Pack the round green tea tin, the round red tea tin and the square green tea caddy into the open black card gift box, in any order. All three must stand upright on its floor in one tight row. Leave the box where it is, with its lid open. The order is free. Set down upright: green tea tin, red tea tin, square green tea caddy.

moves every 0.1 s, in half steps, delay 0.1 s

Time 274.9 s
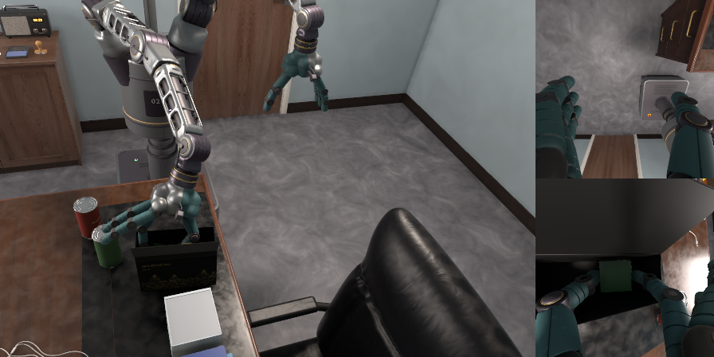C542 R446771449473585455408463486064t500433732i537664706m500525737r463664706e417666583 L553724609500600500405500469202t500620732i537383735m500383735r463383735e494573682

Rt500493499
Rt500501500m500501500
R495498503t500505500
hold
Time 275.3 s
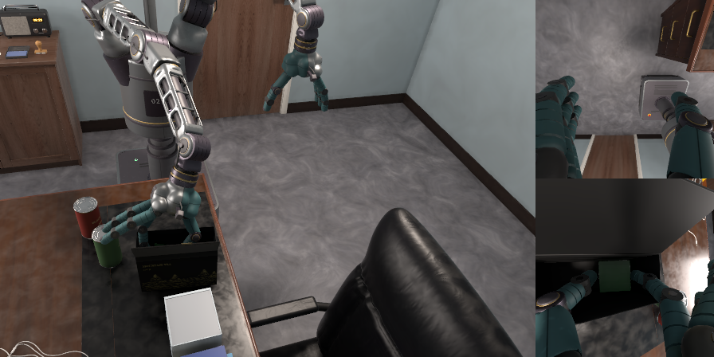C542 R446770449473585455408463486072t500425732i537664706m500525737r463664706e417666583 L553724609500600500405500469202t500620732i537383735m500383735r463383735e494573682

Rt500504500
Rm500499499
Rm500499500
hold
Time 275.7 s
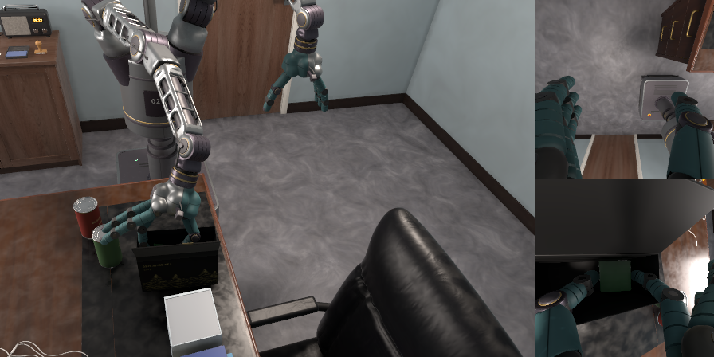C542 R446770449473585455408463486068t500429732i537664706m500525737r463664706e417666583 L553724609500600500405500469202t500620732i537383735m500383735r463383735e494573682

hold
hold
hold
R495496505m500499499
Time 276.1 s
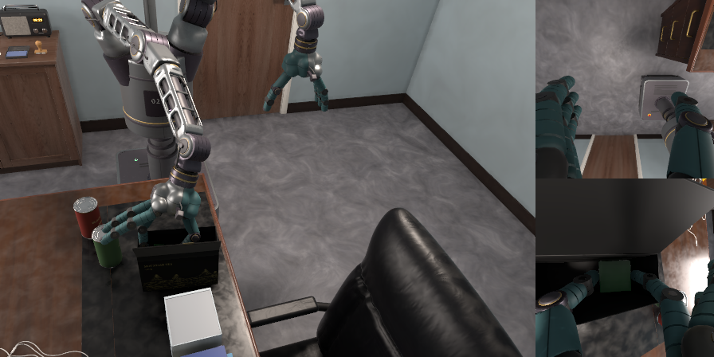C542 R446770449473585455408463486067t500429732i537664706m500525737r463664706e417666583 L553724609500600500405500469202t500620732i537383735m500383735r463383735e494573682

hold
R495496505500500500500
Rm500501500
hold
